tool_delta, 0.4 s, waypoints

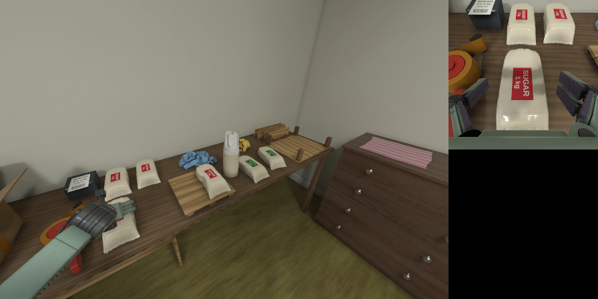R -427 507 418, -40 65 65, 85 0 52, 120. Base. Camera 596, 0 48 88, 100 0 0

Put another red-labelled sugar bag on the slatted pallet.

R494496504500500500500
